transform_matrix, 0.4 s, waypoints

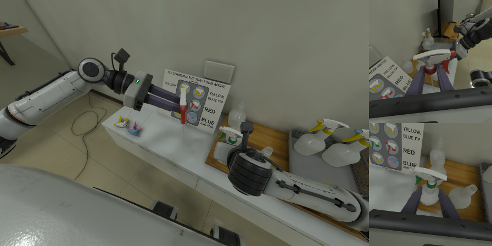R 448 -70 575, 71 -3 -70, -4 -100 0, 48. L 443 135 726, 26 -86 -43, -96 -29 0, 32. Base. Camera 144 25 995, 63 21 -74, 32 -95 0
right matrix: 0.702 -0.041 0.711 0.448 -0.028 -0.999 -0.030 -0.070 0.711 0.001 -0.703 0.575; gripper: 0.048
left matrix: 0.122 -0.958 0.260 0.443 -0.414 -0.287 -0.864 0.135 0.902 -0.002 -0.431 0.726; gripper: 0.032
base: 0.000 0.000 0.000

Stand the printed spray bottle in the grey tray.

right matrix: 0.703 -0.040 0.710 0.476 -0.028 -0.999 -0.029 -0.072 0.711 0.001 -0.703 0.547
left matrix: 0.122 -0.958 0.259 0.443 -0.414 -0.286 -0.864 0.135 0.902 -0.002 -0.431 0.726; gripper: 0.023
